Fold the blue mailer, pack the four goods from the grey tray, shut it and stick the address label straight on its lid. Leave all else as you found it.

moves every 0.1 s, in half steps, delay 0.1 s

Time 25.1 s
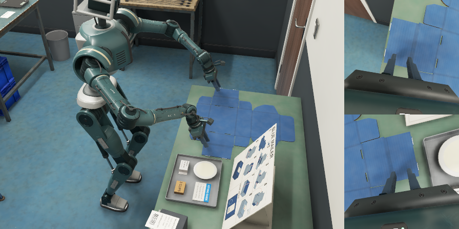C540 R545814558547588489478500402030e453745535 L571815676547588489478500402030e496748735

R601500478497500482500 L599500479495500483500
R599498479495500483500 L599500479496500480500
R598500481495500483500 L599500477497500482500
R588506483498500484500 L589504479496500484500
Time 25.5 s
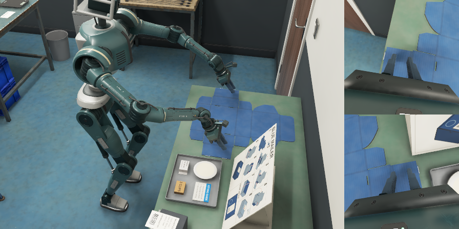C540 R566814553557581487478499402030e465748548 L592815671557581487478500402030e501750719

R570514487498502486500 L571512484497500486500
R537526491 L540526492
R510536498498500496500 L511536500
R499534498 L499534503
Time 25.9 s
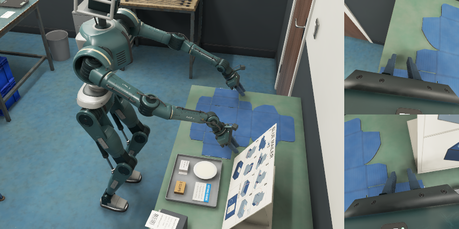C540 R575819551562577486478500402030e471751561 L601820669562577485478499403030e502752704

R498522501 L498522501
L498512501
R500506500
hold
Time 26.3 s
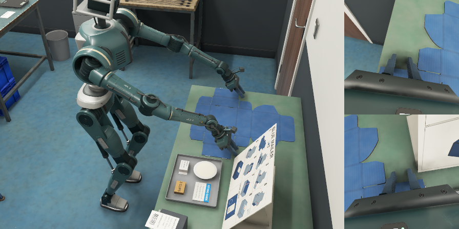C540 R575821551563577486478500402030e471752562 L601821669563577486478500402030e501753702

hold
R490506502 L486510503
R476504505 L473508507
R452506509500500506500e467494436 L449508512500498506500e495498578
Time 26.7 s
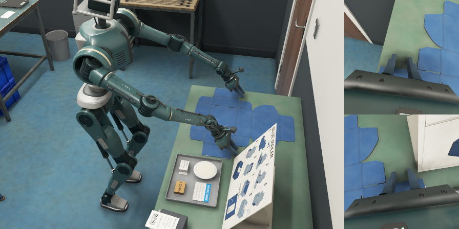C540 R574821552563577486478500402030e469752558 L600821669563576485478500403030e501754708

R434506512502500510500e461490430 L431508515503498512500
R425506513503500512500 L425508518503500514500
R428506514503500514500 L427508517503500514500
R428508514502500514500 L427508517503500514500
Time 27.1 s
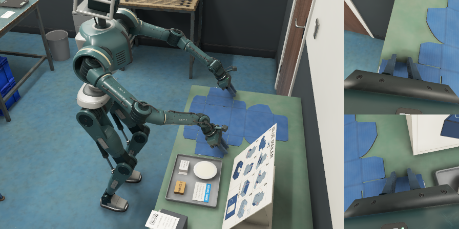C540 R560821555558581487478500402030e460751544 L585821672557581487478500402030e499752724

R428508514502500514500 L425508518503500514500
R426508515502500514500 L428508519503500514500
R426506515502500516500e471488466 L427508517503500514500
R428506514503498514500 L427508517503500514500
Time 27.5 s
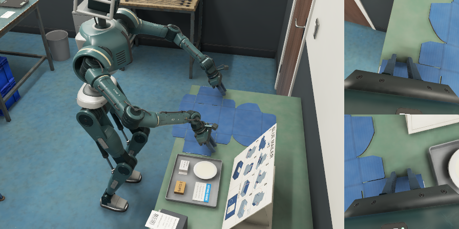C540 R545821558550586488478499402030e453749536 L570822676550586489479499402030e495752735

R430504513503498514500 L427508517503502514500e485488538
R428504514503500514500 L427506517504500516500
R434504514501500513500 L431506515503500514500
R458504508501500508500 L454506510502500510500
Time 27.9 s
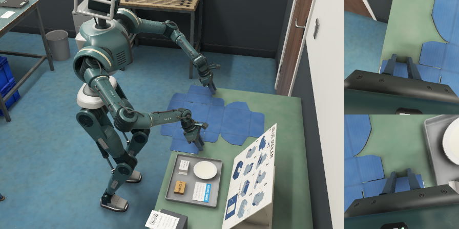C540 R530821561542590490479499402030e446748530 L556822679543590490479499402030e491750743

hold
hold
hold
R502478514500488500500 L480476493
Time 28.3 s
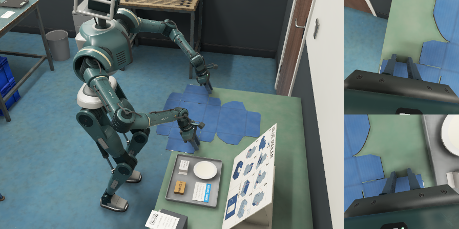C540 R528821561541591491478500402030e445748530 L554822679541591490478499402030e491750744

R502458532500474500500 L456452483501500502493
R506462552500458500500 L427456463501500502500
R507486564500444500500e518486508 L397484449501500502491
R508498572500438500500 L383498442501500502500
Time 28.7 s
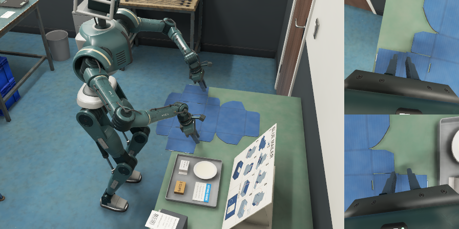C540 R529815572542591503508499400030e447744530 L539815672540591491479500402018e490749746

R506498573500438500500 L381500443502500504494
R503498572502440499500 L381500443e509526468
R503500570502440499500 L381500441501500502497e512530456
R501500571500438500500 L379500441502500504500
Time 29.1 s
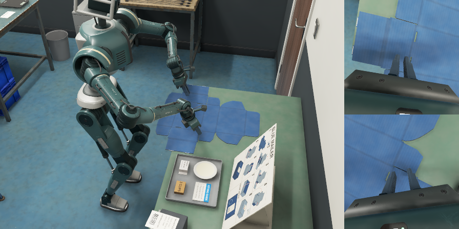C540 R530815587536591521551500414030e452744533 L513814660539592491479500402008e491755739

R501498571500438500500 L381500443
R502498573500438500500 L381500441500500504500
R499498572502438499500 L385504441499502503492e499550414
R498498570502438499500 L409518446499500498500
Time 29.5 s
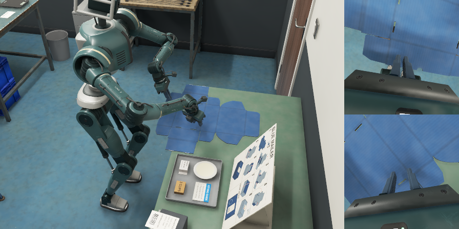C540 R530815603523591535584500445030e460745541 L487814647537593491478499402000e492766723

R499500565500440500500 L434534449500500494500
R499512550499456498500e530506542 L465554452498500490500
R499526530499472498500 L492562458496500484500
R501536513500486500500 L514552471493500468500
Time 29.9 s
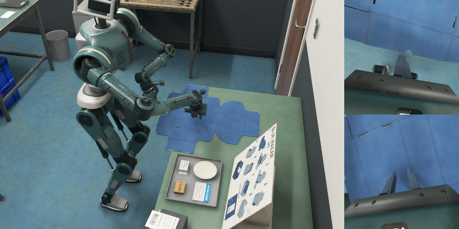C540 R530818613510591540597499476030e466747550 L478825637544589490479500402000e487775710

R500540504 L530530483491500456500
R500526500 L531488492492502469500e506496489
L528450495e522478495
L533436495499500498500e526472500
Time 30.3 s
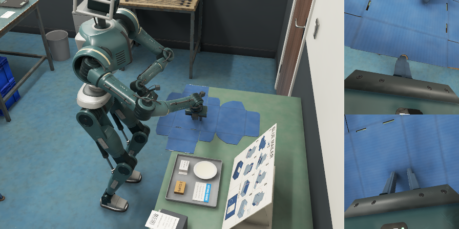C540 R531821614510591541598499478030e466750551 L483823634562577485478499403000e488775707

R496518500 L544434491e526470500
L555440486e527466502
L563448485e528464504
L572462486
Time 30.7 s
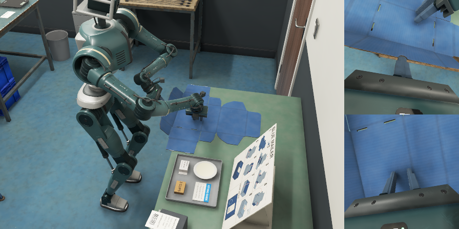C540 R531821614510591541598499478029e466750552 L492811632562577486478499402000e493768707

L576476484
L576494484
L572510486e512482508
L563522490e509488505
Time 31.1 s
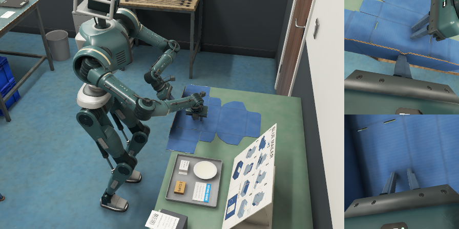C540 R531821614511591541598499478029e466750552 L507809629562577486478500402000e496764708

L553528491e503496503
L533520495e501498502
hold
L511504500
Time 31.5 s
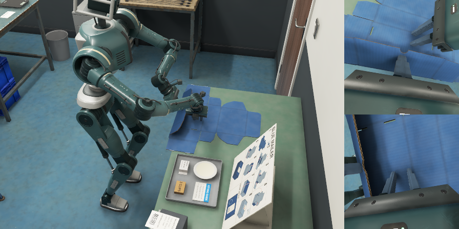C540 R531821614511591541598498478029e466750552 L512813628562577486478500402000e496763708

hold
hold
L487486505
L468470511
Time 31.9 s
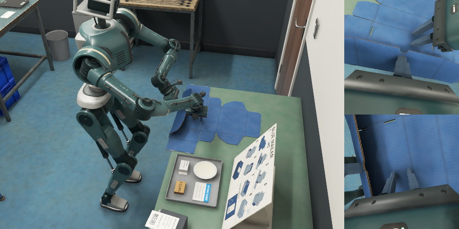C540 R531821614511591541598499478029e466750552 L511812628562577486478500402000e496763708

L466454512502500504500
L477440512501502508510
L493436514505508511507e518466512
L508446519510514513516
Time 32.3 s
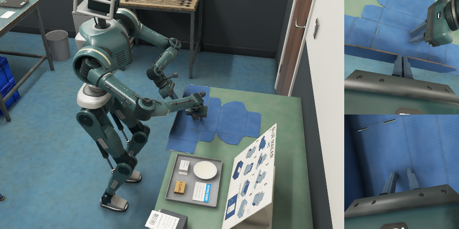C540 R531821614511591541598499478030e466750551 L506800630558580485476500403004e498760709

L530470525514530514500
R493512499 L545494527518544512524
R490478487 L554504532520550511500
R491446467501500502510 L553506530519552514521
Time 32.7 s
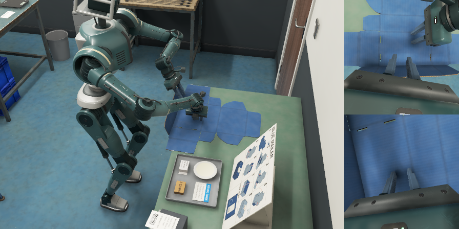C540 R530820613509591541598500478030e466749550 L514797636546587482449509414032e500751721

R501444439506500498500 L551504531519552514500
R504474414508500499519e468484453 L552504533520552511520
R506496398508500499500 L553506535520554511500
R509502395508500499512 L553508535521554513519
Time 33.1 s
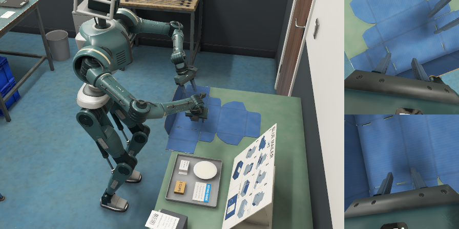C540 R531812596511589545598499478051e459745540 L525798643529594480419512442061e501742729

R506504394510500498500 L553506535521552513500e507470501
R508504393510500498511 L551506535520552511520e509472494
R508506393510500498500 L551506535520552511500
R507504400507500497500 L554506536520554511519
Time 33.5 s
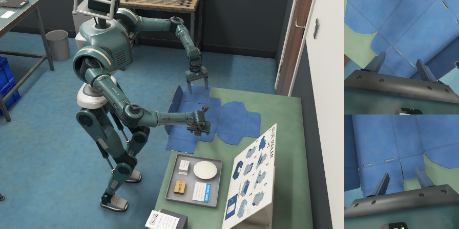C540 R532813573512585551598500478070e454747536 L537800651513598487403510479090e502737728

R504504440504500498500 L554506536520554511500
R502500480502500499500 L554510536520550511511
L548528528516540508500
L545546516510528504500
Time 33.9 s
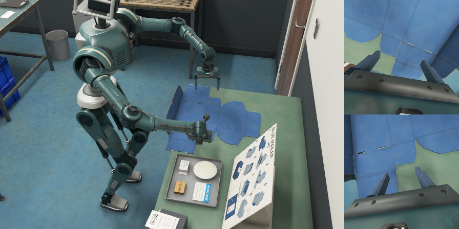C540 R532813565512584553598499478070e453748536 L548803659501600498401501515110e505736720

R500502500 L541572505507516501500
L535584496
L520558496
hold
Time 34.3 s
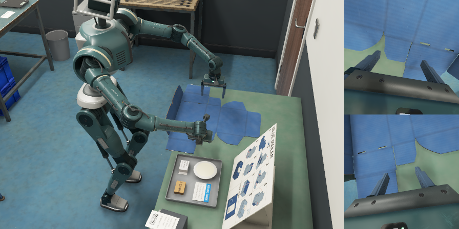C540 R532814565512584553598499478070e453748536 L555817659499600501402499522110e505743711

hold
L500500500
L502504499500500500500
L503518497
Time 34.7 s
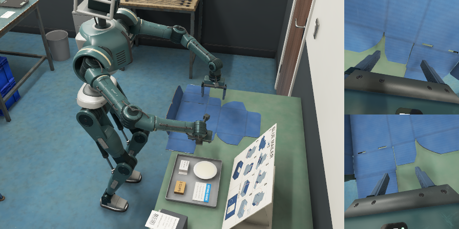C540 R532814565512584553598499478070e453748536 L555817659500600501402500522110e505743710

L503534497
L502542499501502502500
L500540500
L500528500
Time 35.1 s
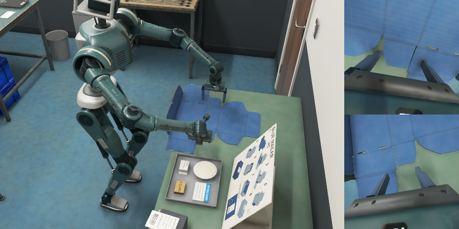C540 R532813565513584553598499478070e454747536 L556822659498600501403498522110e504746706

L500528500499500498480
L496528502
L494528502
hold
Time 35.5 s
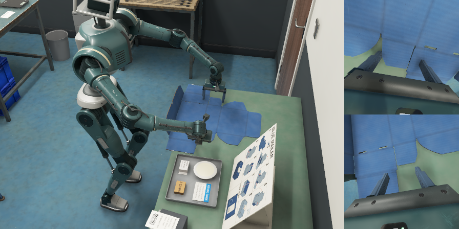C540 R532814565513584553598499478070e454748536 L556822658497600501403497522096e504746706

L493528503
hold
hold
L497522503497500482490e497500540
L499514503493500466500e496494569
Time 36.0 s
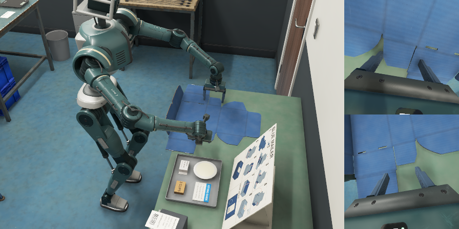C540 R532813565513584553598499478070e454748536 L556822658501600501402501522096e504745708

L497512503490500459500
L493512505490500461485
L490514506492500460500
L488514507492500460494
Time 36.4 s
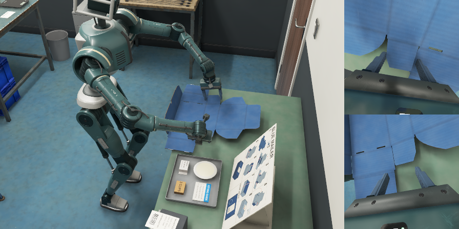C540 R532813565513584553598499478070e453748536 L556819658528596495407529521080e503743722

L486516508491500463500
L486518508492502464490
L486520508492502464500
L482522509492502464494
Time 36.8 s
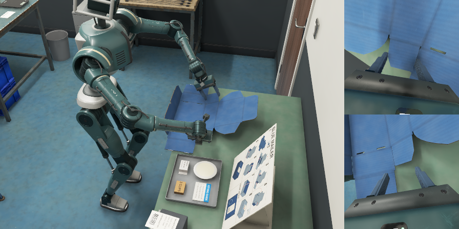C540 R532813565513584553598499478070e453748536 L554817659553584488418554518067e499745731

L486518508494500464500
L489518509495500465500
L487522510493500466500
L489524509494500470500e477536512
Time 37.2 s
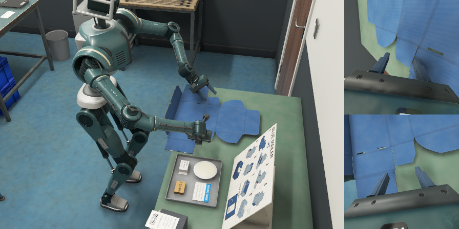C540 R532813565513584553598499478070e453748536 L552815659574565483436576514063e495751736

L491526510497500482500e487520505
Le494510500
hold
hold
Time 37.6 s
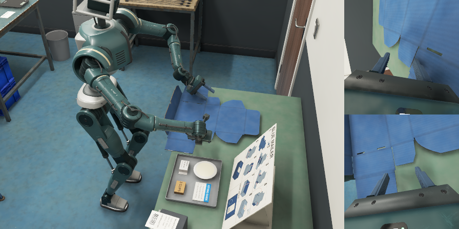C540 R532813565513584553598499478070e454748536 L551814659580557482444582512063e493753736

L500504506505500513500
L502480506508500525515
L506480504510500539500
L512488497512502551519
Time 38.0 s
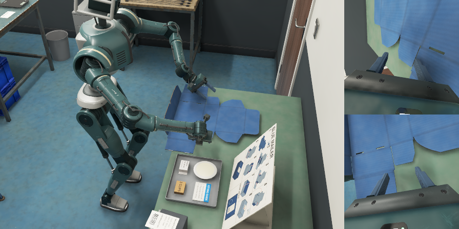C540 R532814565512584553598499478070e454748536 L552812660569571485431571515078e496747736

L513498495513502559500
L511500495513500559514
L509500496513500559500
L507500495512500560512
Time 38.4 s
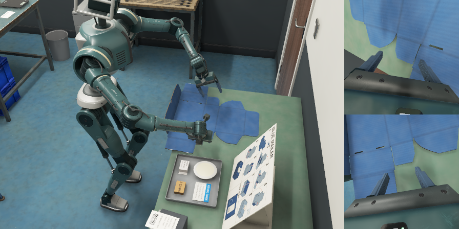C540 R532813565512584553598499478070e453748536 L555812659533594494408533521101e502739726

L506506493510500556500
L505514496510502546500
L501512497507502527500
L500504500502500510500
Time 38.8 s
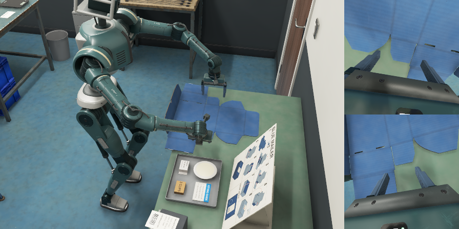C540 R532814565512584553598499478070e453748536 L556813658500600501403500523110e506740711

hold
hold
hold
hold
L493520503500498500500
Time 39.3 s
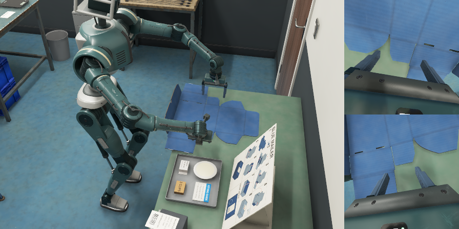C540 R532813565512584553598499478070e454748536 L556813659499600501403499522110e506740711

L485538506
L490544506500498500500
L497538503
L498536501501500502500
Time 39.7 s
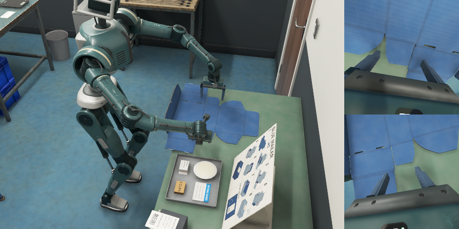C540 R532813565512584553598499478070e454748536 L554820660499600501402499521110e504744711

L499534498
L500528500
L500528500499500498480
L496528500
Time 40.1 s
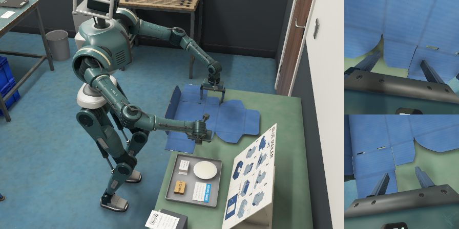C540 R532813565513584553598499478070e454748536 L554822660498600501402498521110e504745709

L494528500e499504507
hold
hold
hold
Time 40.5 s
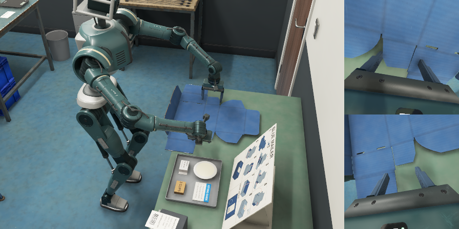C540 R532813565513584553598499478070e453748536 L554822660498600501402497521095e505744709

hold
L494528502499500498505
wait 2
L496522502497500482490
L499514503493500466500
L506500500499500498503
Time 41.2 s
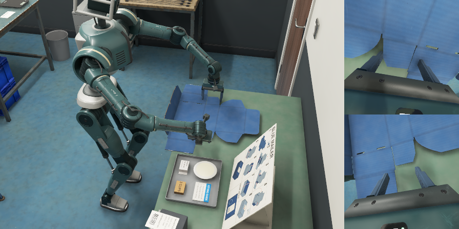C540 R532813565513584553598499478070e453748536 L553822660498600501402498521085e505744710

hold
hold
L500500500
hold
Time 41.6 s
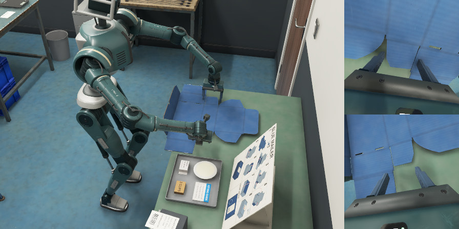C540 R532813565512584553598499478070e453748536 L554822660499600501402499521088e505744710

L500502500499500498494
L500500500
L497498499499498498500
L497496499499498498506
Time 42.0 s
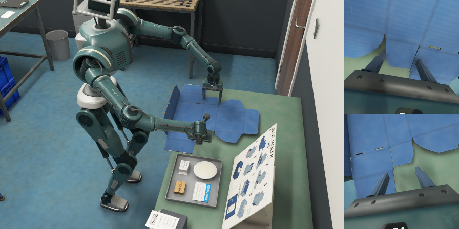C540 R532813565512584553598499478070e453748536 L554822660500600501402500521082e505744711

L497496499499500498518
L496496500498500496500
L496496500
L498506501
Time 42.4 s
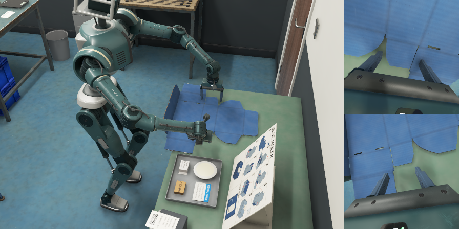C540 R532813565512584553598499478070e453748536 L553821659502600500402502521100e504743713

L497518499
L497526499
L497532499
L497534499
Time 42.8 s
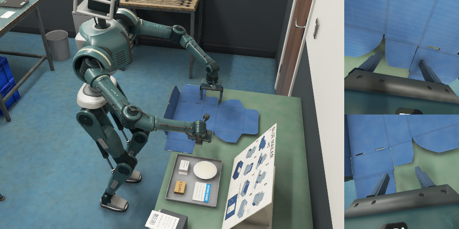C540 R532813565513584553598499478070e453748536 L553822660501600500402501520100e504744712

L497534499498500496494
hold
L501532497498498494494
L501532497500498494494
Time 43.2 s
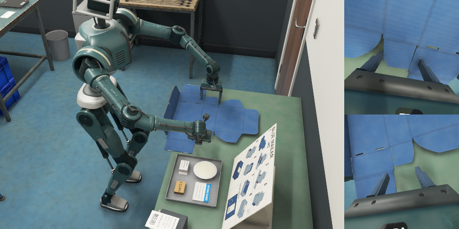C540 R532813565513584553598499478070e453748536 L552822660499600500402499521094e504744711

hold
hold
hold
L503532497496498491505
hold
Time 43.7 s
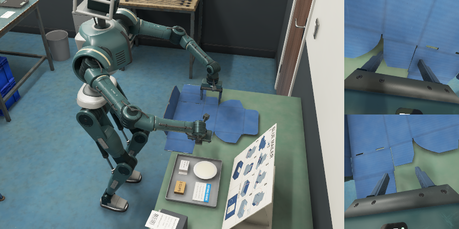C540 R532813565513584553598499478070e453748536 L552822660498600501402498521093e504744711

hold
hold
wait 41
L501528497497498486500
L501526497496498480500
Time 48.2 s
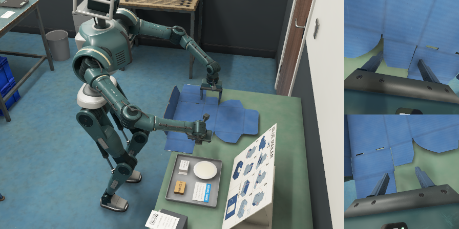C540 R532813565513584553598499478070e453748536 L552822660500600501402500521093e504744712

L499522498494498474500
L499520498492498471500
L497518499492498469500
L497518499491498467500
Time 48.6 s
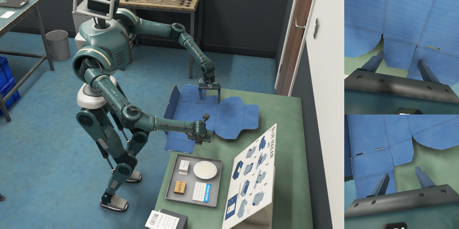C540 R532813565513584553598499478070e453748536 L551820660516599498403516520092e503743720

L496518500491498467505e488504539
L496518500491498467500e488504535
L496518500492498464505
L494518500491500463505
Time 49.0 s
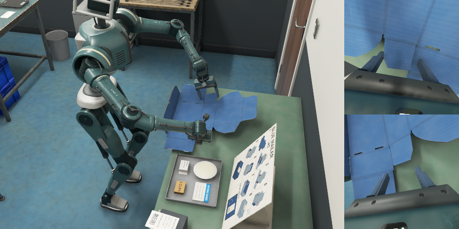C540 R532813565513584553598499478070e453748536 L550818660537593493409537519090e502741727

L494518502491500463505
L494520502492500464505
L494522502492500464505
L495524504492500464505
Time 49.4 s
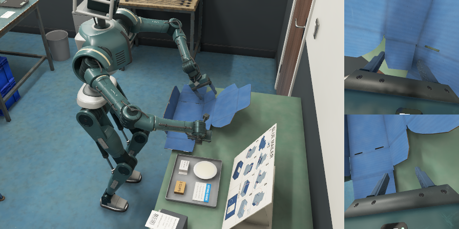C540 R532813565513584553598499478070e453748536 L548815660558581489421559516085e498744734

L497524503493500466505
L499526503493500468505
L499528503495500472505
L500528504495500476505
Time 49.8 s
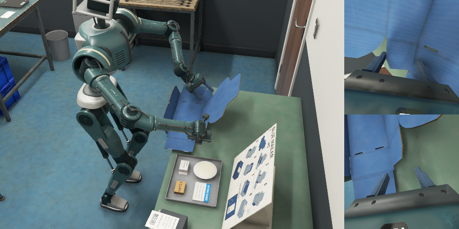C540 R532813565513584553598499478070e453748536 L546813660574565485436576512079e495749737

L503530503497502486505
L505532502500502496505
L505534502502500499505
L502534504503500501505
